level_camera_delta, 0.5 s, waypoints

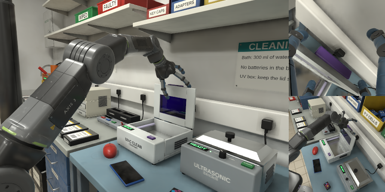R 156 93 934, 55 68 49, 66 0 -75, 142, tips 0 -78 147, 81 0 147, 0 80 147, -81 0 147. Camera 385, 0 17 99, 100 -2 0

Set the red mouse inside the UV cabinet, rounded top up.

R420500440492497507469t500512500i479500500m500479500r521500500
